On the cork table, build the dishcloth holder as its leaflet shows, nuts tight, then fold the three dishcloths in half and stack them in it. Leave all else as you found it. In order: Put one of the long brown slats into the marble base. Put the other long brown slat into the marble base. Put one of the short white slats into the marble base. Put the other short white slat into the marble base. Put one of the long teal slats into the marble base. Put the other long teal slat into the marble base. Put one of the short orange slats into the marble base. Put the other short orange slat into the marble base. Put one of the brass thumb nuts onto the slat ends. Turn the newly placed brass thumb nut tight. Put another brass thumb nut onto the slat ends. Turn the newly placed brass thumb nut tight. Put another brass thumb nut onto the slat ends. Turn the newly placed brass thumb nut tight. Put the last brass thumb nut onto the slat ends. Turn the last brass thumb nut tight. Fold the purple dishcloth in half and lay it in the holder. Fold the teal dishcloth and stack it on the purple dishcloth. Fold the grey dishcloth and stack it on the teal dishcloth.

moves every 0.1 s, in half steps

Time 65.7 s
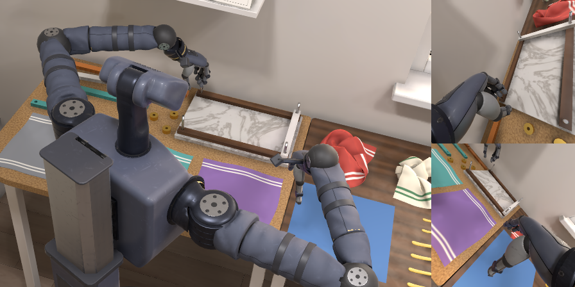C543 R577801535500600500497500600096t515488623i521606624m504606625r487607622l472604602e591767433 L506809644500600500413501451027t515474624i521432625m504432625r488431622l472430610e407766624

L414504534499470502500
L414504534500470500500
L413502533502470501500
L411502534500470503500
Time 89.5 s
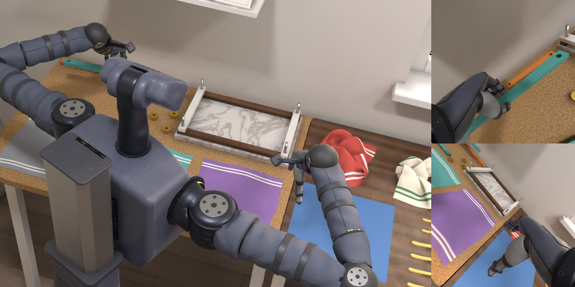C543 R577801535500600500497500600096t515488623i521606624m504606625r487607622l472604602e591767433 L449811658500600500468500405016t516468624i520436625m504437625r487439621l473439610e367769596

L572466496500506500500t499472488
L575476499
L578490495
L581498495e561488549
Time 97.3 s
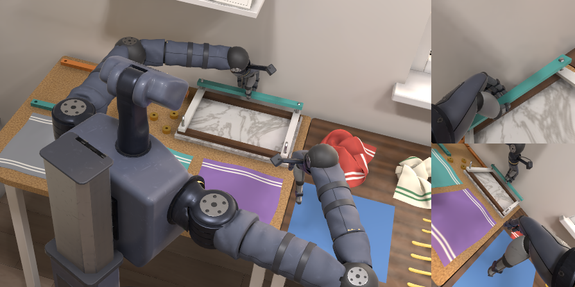C543 R577801535500600500497500600096t515488623i521606624m504606625r487607622l472604602e591767433 L554819650509600498464501407016t515468624i521437625m504437625r488438621l473439610e460769624

hold
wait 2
L500502500
L500506500
L500510500
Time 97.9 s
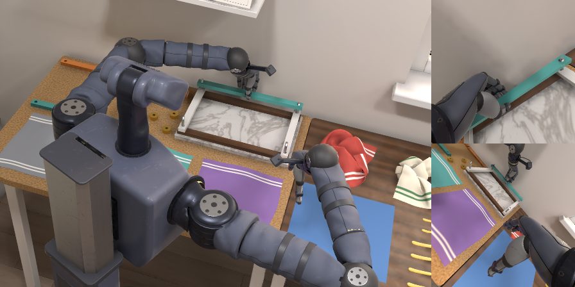C543 R577801535500600500497500600096t515488623i521606624m504606625r487607622l472604602e591767433 L554820650509600498464501407016t515468624i521437625m504437625r488438621l473439610e460770624

L500510500
L498508499
L498508499
L500508500
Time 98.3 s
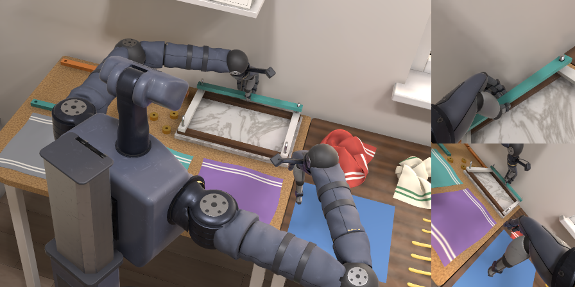C543 R577801535500600500497500600096t515488623i521606624m504606625r487607622l472604602e591767433 L554822649509600498464501407016t515468624i521437625m504437625r488438622l473439610e460771624

L500508500
L500506500
L500506500
L500504500
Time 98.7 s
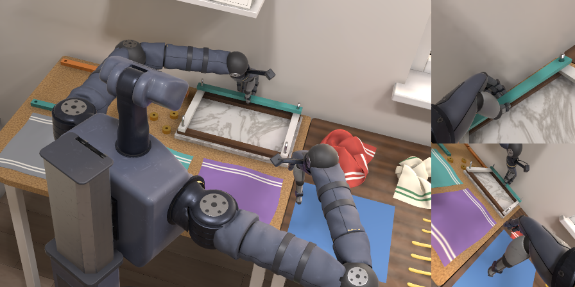C543 R577801535500600500497500600096t515488623i521606624m504606625r487607622l472604602e591767433 L554824649509600498464501407016t515468624i521437625m504437625r488438622l473439610e460772624

L500504500
hold
L499502502
hold
L500502500498500499500m500507497r500505498
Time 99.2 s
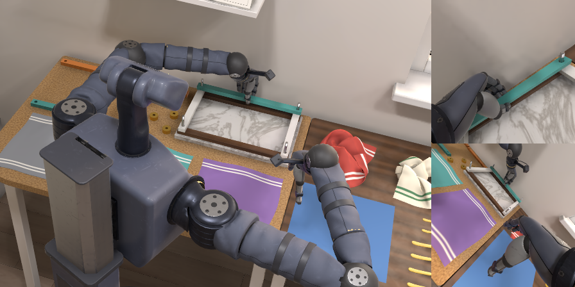C543 R577801535500600500497500600096t515488623i521606624m504606625r487607622l472604602e591767433 L554824650509600498464501407016t515468624i521437625m504437625r488438621l473439610e460772624

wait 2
Lt499481493i500512496m501505498r500503499
Lt499494499i500504499m500502500r500501500
Lt500501500i500499500m500499500r500499500l500499500
Lt500502500i500498500m500498500r500498500l500497500
Lt500503500i500496500m500496500r500496500l500496500
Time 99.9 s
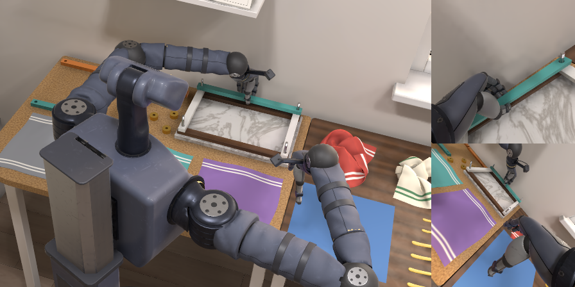C543 R577801535500600500497500600096t515488623i521606624m504606625r487607622l472604602e591767433 L554824650509600497464501407020t514470624i521435625m503436625r487437621l472438610e460772624

Lt500505500i500496500m500495500r500495500l500494500
Li500496500r500495500l500492500
Li500499500m501499500
hold
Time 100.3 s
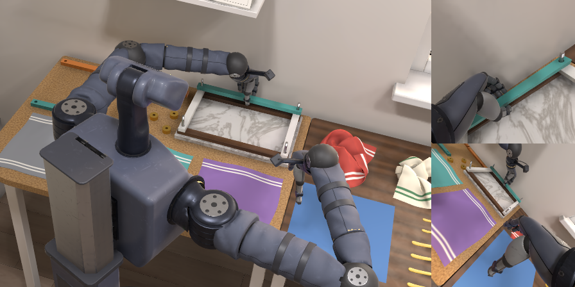C543 R577801535500600500497500600096t515488623i521606624m504606625r487607622l472604602e591767433 L554824649509600497464501407029t514475624i521431625m503431625r487432621l472430610e460772624

hold
L499484502t501500500
L497468500
L488456498502500501500
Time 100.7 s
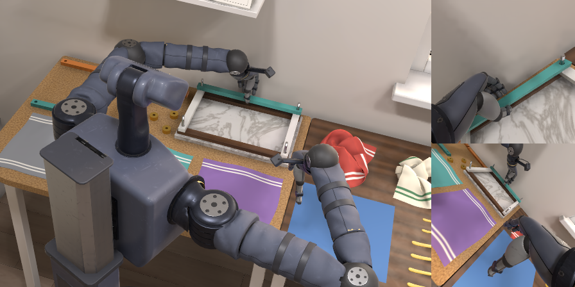C543 R577801535500600500497500600096t515488623i521606624m504606625r487607622l472604602e591767433 L554821650509600497464501407028t515475624i521431625m504432625r487431621l472429610e459771624

L474454494e479470507
L448462492502498504500
L421470491502498507500
L409476489501498508500
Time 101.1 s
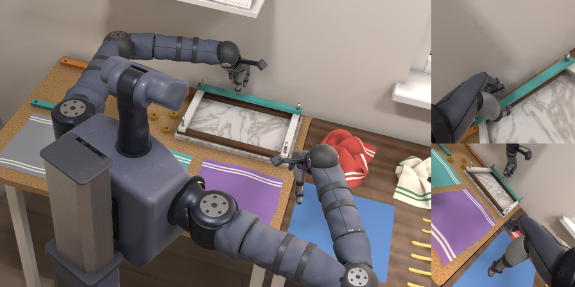C543 R577801535500600500497500600096t515488623i521606624m504606625r487607622l472604602e591767433 L543813648506600499465502406028t515475624i521432625m504432625r487431621l472429610e450766627

L406480487499498507500
L406482487501498508500
L406484487501498508500e421488503
L405492488e414490498
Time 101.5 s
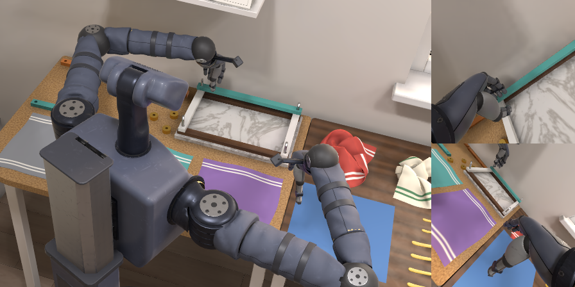C543 R577801535500600500497500600096t515488623i521606624m504606625r487607622l472604602e591767433 L522809645501600500467501406028t515475624i521432625m504432625r487431621l472429610e432763628

L402500488499498502500e408500493
L402504488e410504487
L403504487499498502500
L403504487499496502500
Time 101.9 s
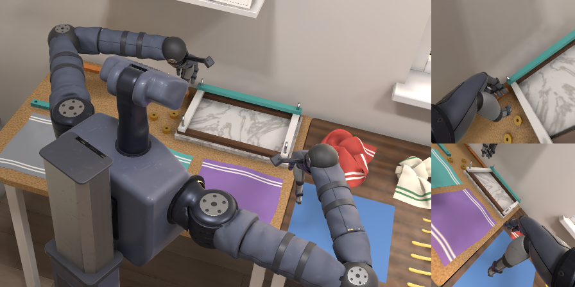C543 R577801535500600500497500600096t515488623i521606624m504606625r487607622l472604602e591766433 L501809642501600500468501405028t515475624i521432625m504432625r487431621l472429610e412764625

L403504487
L403504487499498502500
L403504487499498502500
L405504488
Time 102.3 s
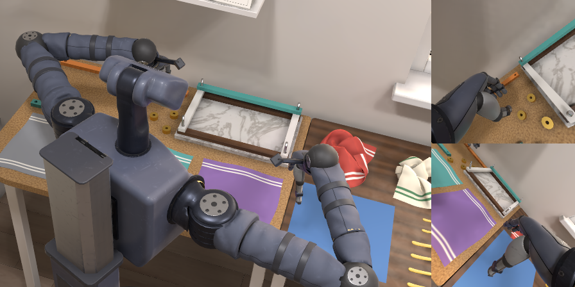C543 R577801535500600500497500600096t515488623i521606624m504606625r487607622l472604602e591766433 L480810639500600500470500405028t515475624i521432625m504432625r487431621l472429610e391766617

L405504488500498500500
L403504487500496500500
L403504487
L405504488499498502500
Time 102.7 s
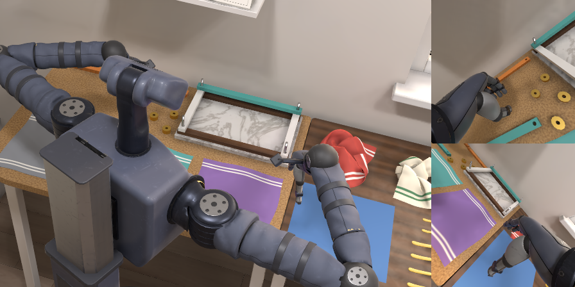C543 R577801535500600500497500600096t515488623i521606624m504606625r487607622l472604602e591766433 L458811636500600500472501404028t515475624i521432625m504432625r487431621l472429610e371768600

L405506488499498502500e429518400
L408516488500498500500e435522395
L412528489500498500500
L413540490
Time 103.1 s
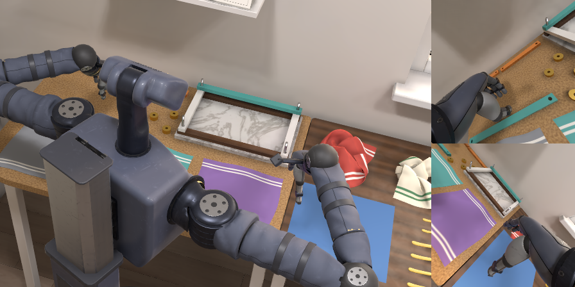C543 R577801535500600500497500600096t515488623i521606624m504606625r487607622l472604602e591767433 L438814633500600500473500404028t515475624i521432625m504432625r487431621l472429610e357772577

L419548489
L435550492
L453548495e486506443
L473540499
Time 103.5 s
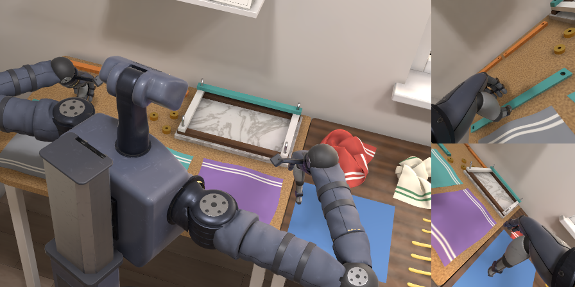C543 R577801535500600500497500600096t515488623i521606624m504606625r487607622l472604602e591766433 L423825631500600500474500404028t515475624i521432625m504432625r487431621l472429610e352772560

L488532498
L497518498
L500506500
hold
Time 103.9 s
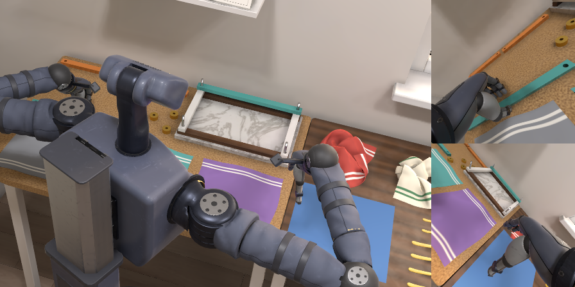C543 R577801535500600500497500600096t515488623i521606624m504606625r487607622l472604602e591766433 L422829631500600500474500404028t515475624i521432625m504432625r487431621l472429610e351772558

hold
hold
L501504498
L501508498
L502512501
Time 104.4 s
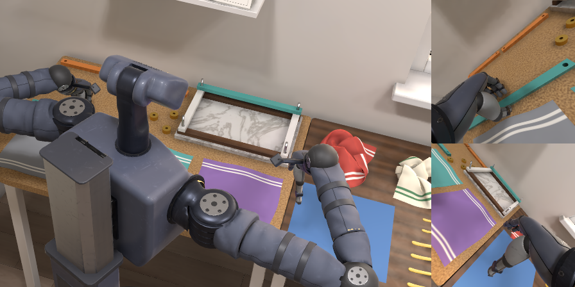C543 R577801535500600500497500600096t515488623i521606624m504606625r487607622l472604602e591766433 L422831631500600500474500404028t515475624i521432625m504432625r487431621l472429610e351772559

L502512501
L500510500
L498510499
L500510500
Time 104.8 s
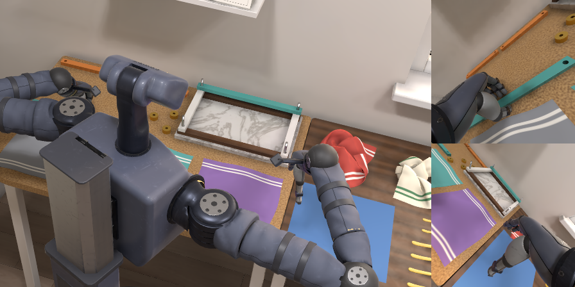C543 R577801535500600500497500600096t515488623i521606624m504606625r487607622l472604602e591766433 L422833631500600500474500404028t515475624i521432625m504432625r487431621l472429610e352772559

L500510500
L500508500
L500506500
L500504500
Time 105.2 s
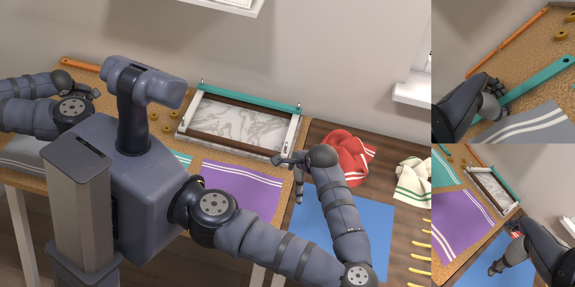C543 R577801535500600500497500600096t515488623i521606624m504606625r487607622l472604602e591766433 L422835631500600500474500404028t515475624i521432625m504432625r487431621l472429610e352772560

L500504500
hold
L500502500
hold
hold
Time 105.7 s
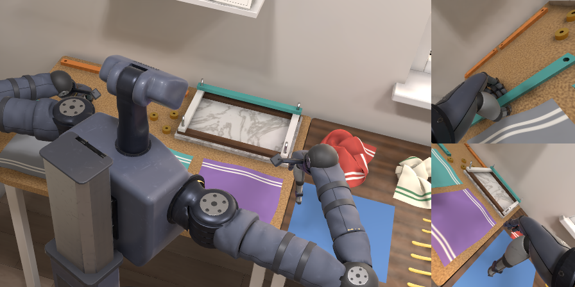C543 R577801535500600500497500600096t515488623i521606624m504606625r487607622l472604602e591766433 L422835631500600500474500404028t515475624i521432625m504432625r487431621l472429610e352772560

Lt500496500i500503500m500503500r501503500l500503500
Lt500495500i500505500m500504500r501505500l500505500
Lt500495500m500504500l500505500
Lt500495500i500505500m500504500r500505500l500506500
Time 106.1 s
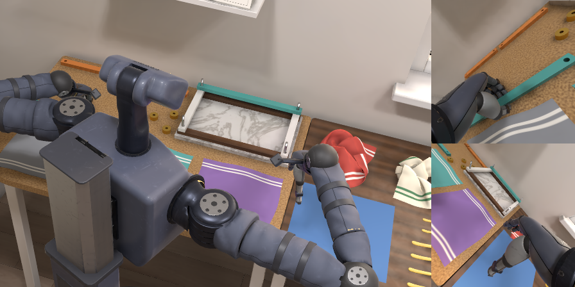C543 R577801535500600500497500600096t515488623i521606624m504606625r487607622l472604602e591766433 L422835631500600500474500404020t515471625i521436625m504435625r488435621l472434610e352772560

Lt500498500i500505500m500505500r500505500l500506499
Lt500495499i500502500m500501500r500505500
Lt501483494i500507497m500503498r500502499
Lt503471489i499512495m500505497r500503499
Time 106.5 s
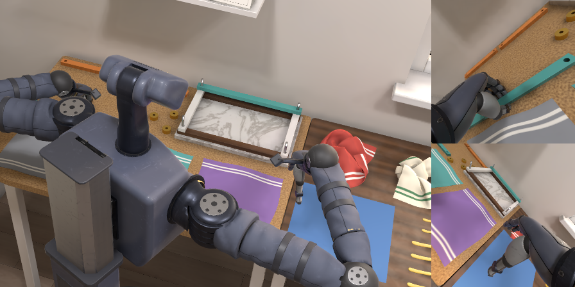C543 R577801535500600500497500600096t515488623i521606624m504606625r487607622l472604602e591766433 L422835631500600500474500404017t516469624i521437625m504437625r488438622l472439609e352772560

Lt503469487i499514494m500507497r500505498
Li499517494m500508497r500504499l500501500
hold
Li500518494r501504499
hold
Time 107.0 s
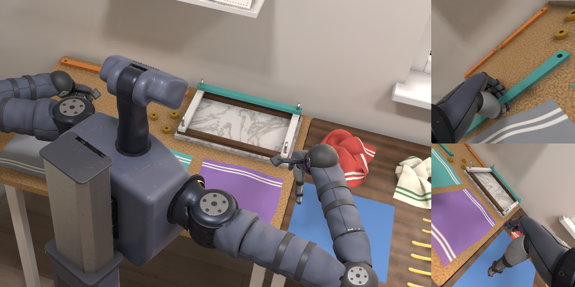C543 R577801535500600500497500600096t515488623i521606624m504606625r487607622l472604602e591766433 L422835631500600500474500404016t516467624i520436625m504437625r487438622l472440609e352772560

L500498500
L500488500
L502476501t500473489
L502460504e498502496
